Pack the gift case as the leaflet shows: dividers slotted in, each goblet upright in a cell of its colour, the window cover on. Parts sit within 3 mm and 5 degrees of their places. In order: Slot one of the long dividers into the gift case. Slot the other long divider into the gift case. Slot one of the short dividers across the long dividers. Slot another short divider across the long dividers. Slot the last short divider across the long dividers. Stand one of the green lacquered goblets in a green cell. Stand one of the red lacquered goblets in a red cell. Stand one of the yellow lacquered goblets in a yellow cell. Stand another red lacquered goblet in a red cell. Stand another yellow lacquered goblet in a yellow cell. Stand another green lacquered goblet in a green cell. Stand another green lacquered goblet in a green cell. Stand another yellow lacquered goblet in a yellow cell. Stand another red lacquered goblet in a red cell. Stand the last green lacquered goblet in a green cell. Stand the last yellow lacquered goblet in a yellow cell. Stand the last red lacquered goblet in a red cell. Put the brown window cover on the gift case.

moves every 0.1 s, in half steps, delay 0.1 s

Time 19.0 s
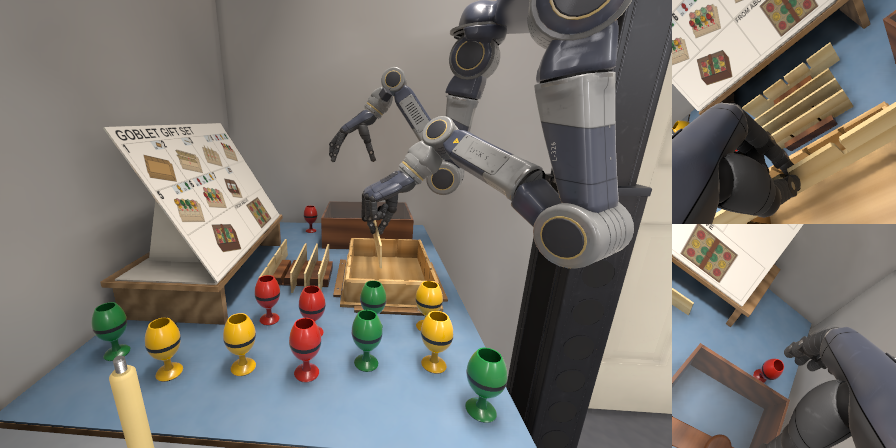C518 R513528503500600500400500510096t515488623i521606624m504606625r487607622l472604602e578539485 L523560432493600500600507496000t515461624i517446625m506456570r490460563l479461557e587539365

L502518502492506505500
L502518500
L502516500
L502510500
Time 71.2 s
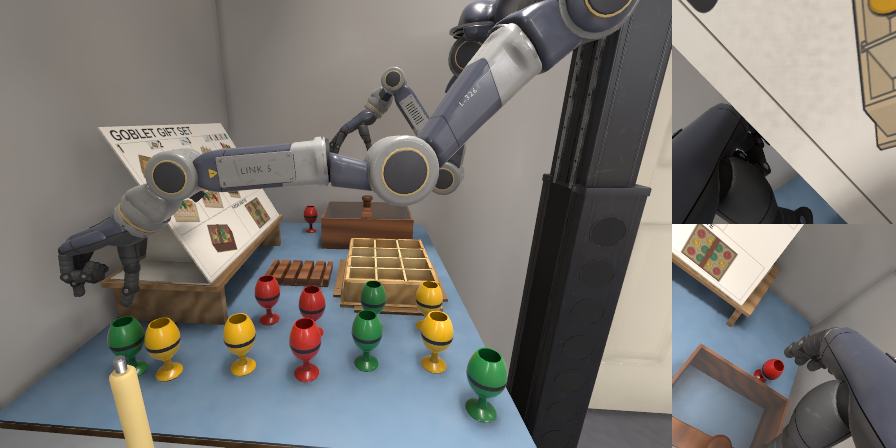C518 R513527503500600500400500510096t515488623i521606624m504606625r487607622l472604602e578539485 L409563368481598488598517490040t515491624i515415625m506457574r490460566l479461560e522517370

L524468483500528500500
L526464481500534500500
L526462479500536500500
L526462479500536500500
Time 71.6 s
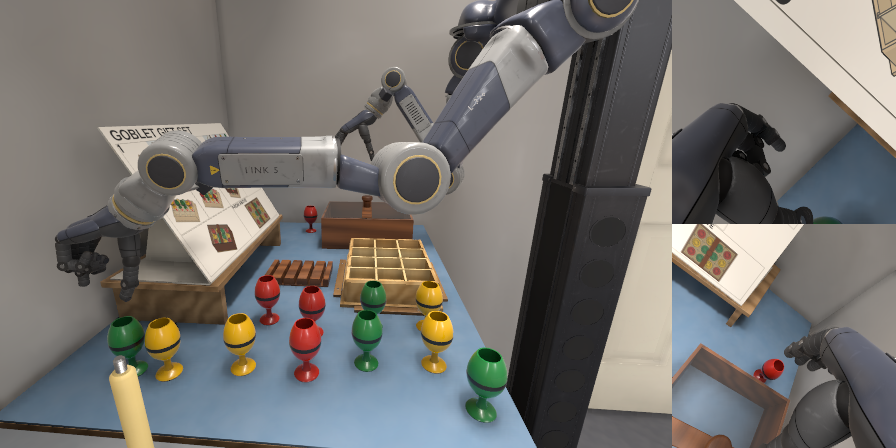C518 R513527503500600500400500510096t515488623i521606624m504606625r487607622l472604602e578539485 L413557365479598492594517471040t515491624i515415625m506457574r490460566l479461560e525519365

L526468479500536500500
L526478481500536500500
L522492484500532500500
L519506486500526500500
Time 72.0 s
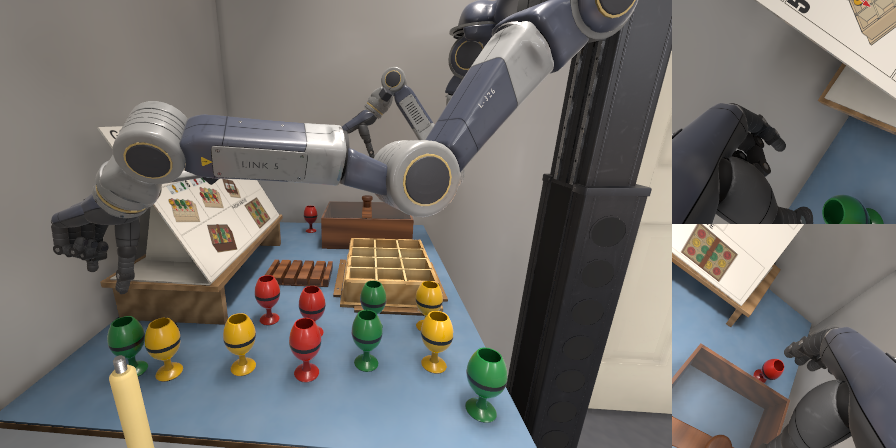C518 R513527503500600500400500510096t515488623i521606624m504606625r487607622l472604602e578539485 L418551361478597497583518447040t515491624i515415625m506457574r490460566l479461560e525517360

L517526488500520500500
L513542491500514500500
L510552495500510498500
L506550499
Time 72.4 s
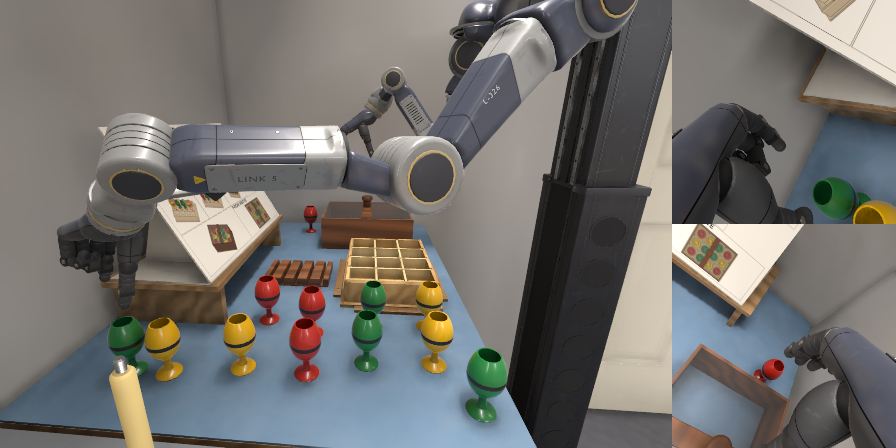C518 R513527503500600500400500510096t515488623i521606624m504606625r487607622l472604602e578539485 L421556358477597501573518434040t515491624i515415625m506457574r490460566l479461560e524516357

L504530500
hold
L502498500500500502500
hold
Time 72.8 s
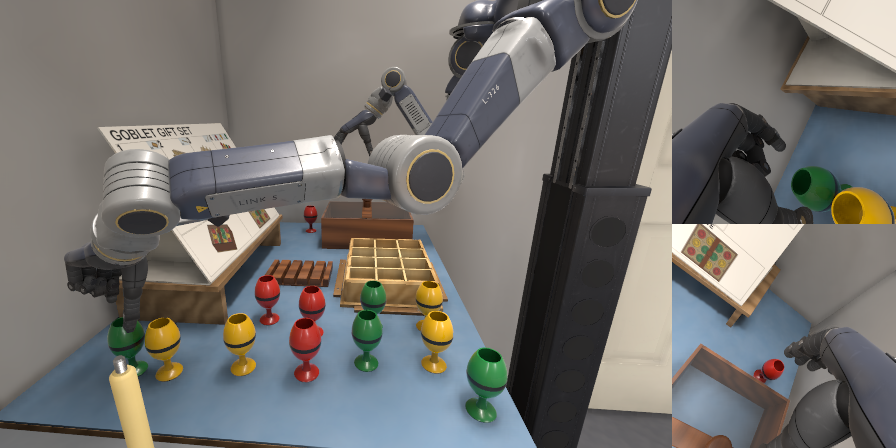C518 R513527503500600500400500510096t515488623i521606624m504606625r487607622l472604602e578539485 L422563358478598502572517433040t515491624i515415625m506457574r490460566l479461560e524516357

hold
L502520502t500496500i500504500
L502542502500500498500t500495500i500505500
L504548502i500505500
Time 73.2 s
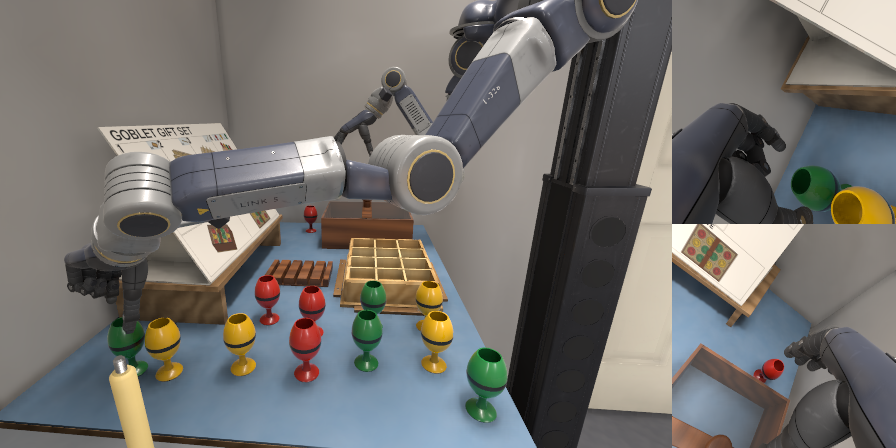C518 R513527503500600500400500510096t515488623i521606624m504606625r487607622l472604602e578539485 L422565358478597502572518433039t515490624i515416625m506457574r490460566l479461560e524516357

L502540500t500496500i500505500
L504524500t500497500i500505500
Lt500496500i500505500
Lt500496500i500505500
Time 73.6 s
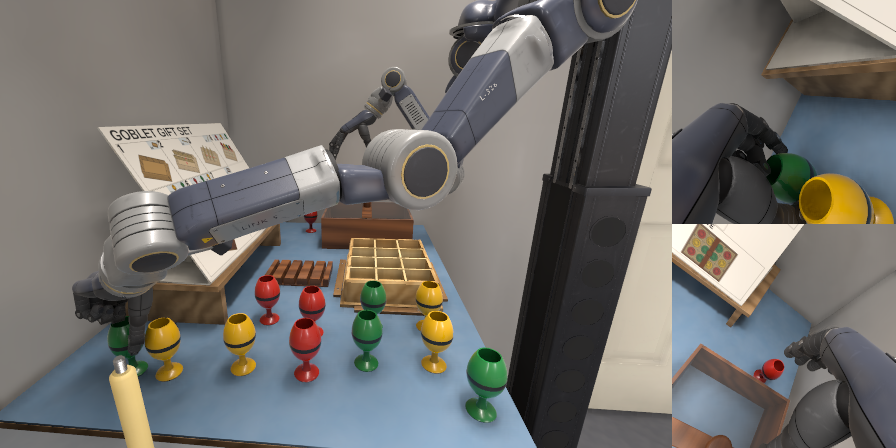C518 R513527503500600500400500510096t515488623i521606624m504606625r487607622l472604602e578539485 L422574358479598502572517432030t515485624i515423625m506457574r490460566l479461560e522514357

Lt500496500i500505500
Lt500498500i500503500
L502492502t501493499i501507499m500500498r500499498l500500498
L502468502t501489498i501511497m501500497r500500497l500500497
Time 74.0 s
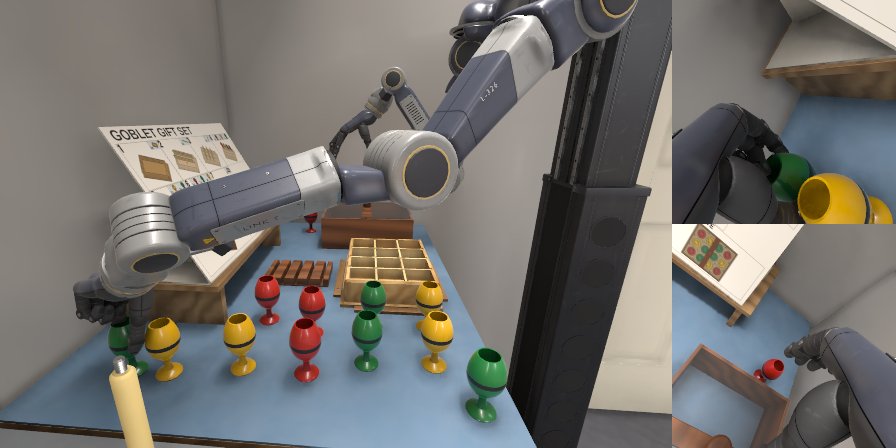C518 R513527503500600500400500510096t515488623i521606624m504606625r487607622l472604602e578539485 L422574358479598502572517432027t515483624i515426626m506457574r490460565l479461560e522515357

L506440503i501511498m501500497l501500497
L513420507t501487498i501512498m500500497r500500497l501499497
L520414514500502500500m500500497r500500497
L526420521m500500497r500500497l500500498
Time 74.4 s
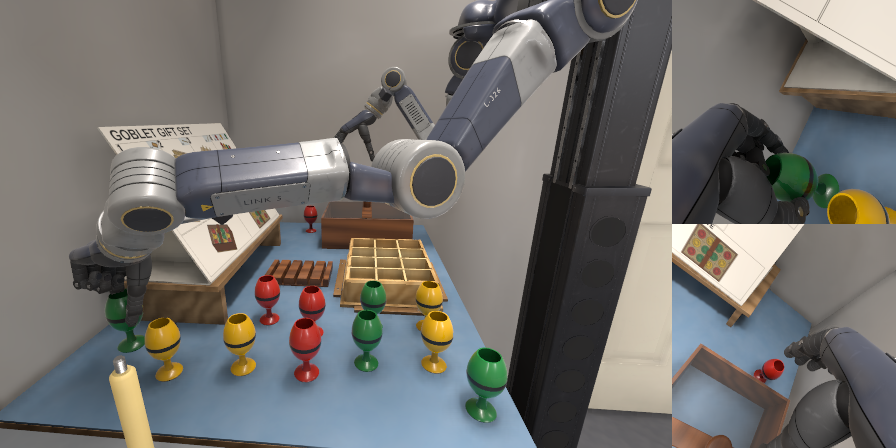C518 R513527503500600500400500510096t515488623i521606624m504606625r487607622l472604602e578539485 L424561359478598502572517432025t515482624i515427625m506457570r491460562l479460556e525517357

L533430527m500500497r500500497l500500498
L542438536500502500500
L549446543t500488498m500500497r499499498l500499498
L557456549500502500500
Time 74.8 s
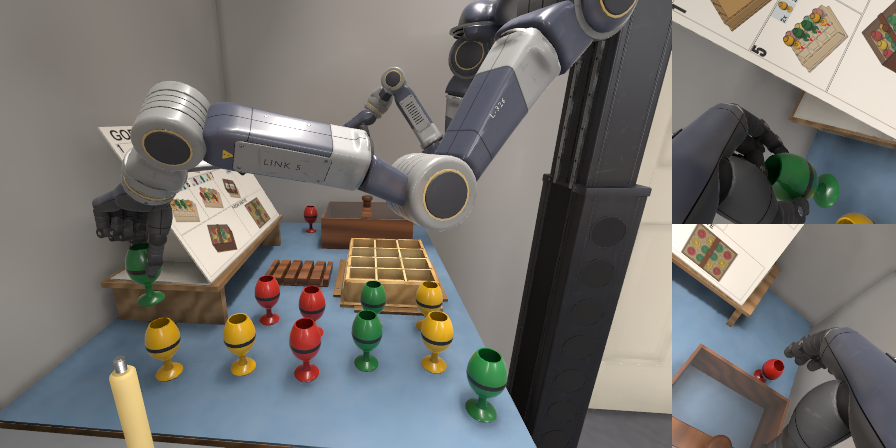C518 R513527503500600500400500510096t515488623i521606624m504606625r487607622l472604602e578539485 L431546366478598502571517431025t515482624i515427625m506457566r491460558l479460553e530522359

L564466552
L570476557502504500500m500499498r500499499l500499499
L575484565
L581492570500504498500
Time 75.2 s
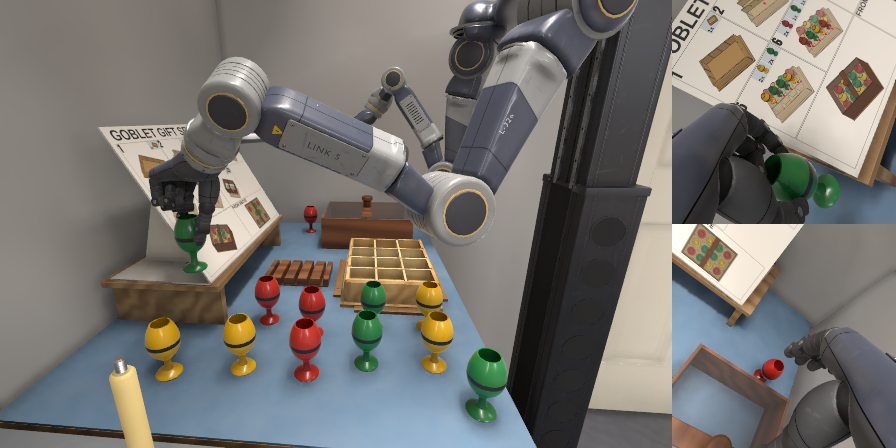C518 R513527503500600500400500510096t515488623i521606624m504606625r487607622l472604602e578539485 L445540378478597502570518430026t515482624i515427625m506456564r490459557l478459552e538529363

L584496572500504498500m500499499r500499499
L586498572500504500500
L586500572500504500500
L586500572
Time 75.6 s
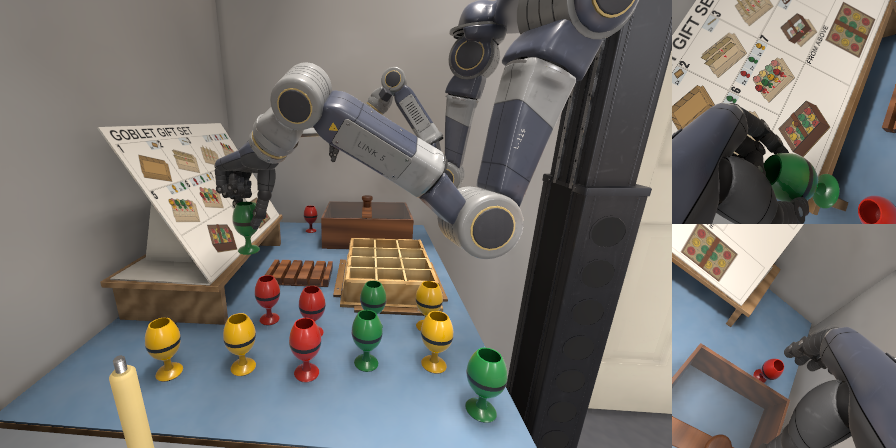C518 R513527503500600500400500510096t515488623i521606624m504606625r487607622l472604602e578539485 L463539393478597502568517429026t515482624i515427625m506455562r490458556l478458551e551536368

L586500572502504498500
L586500572500506500500
L586500572500504500500
L586500572500504500500
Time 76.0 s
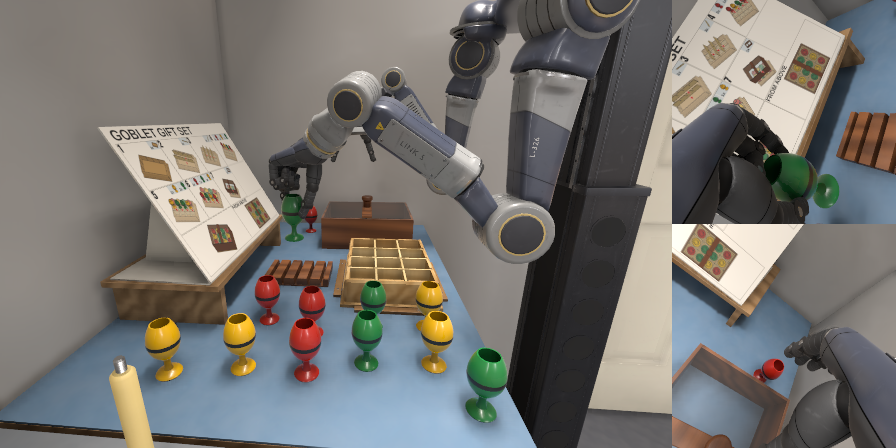C518 R513527503500600500400500510096t515488623i521606624m504606625r487607622l472604602e578539485 L482539409478597503566517427026t515482624i515427625m506455562r490458556l478458551e566539372

L586502572
L586508572500504498500
L583514568502504498500
L577522563502504500500
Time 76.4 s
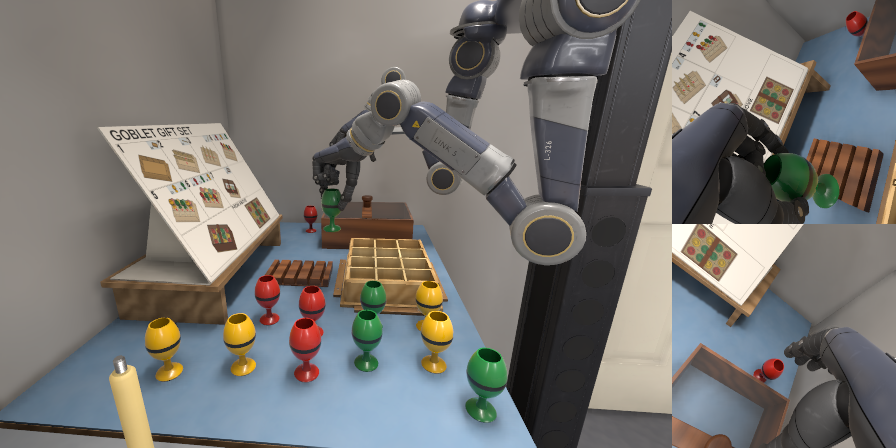C518 R513527503500600500400500510096t515488623i521606624m504606625r487607622l472604602e578539485 L500540425479598503564517425026t515482624i515427625m506455562r490458556l478458551e578540372

L568530557
L557540549500502500500
L546548538
L530554523500502500500
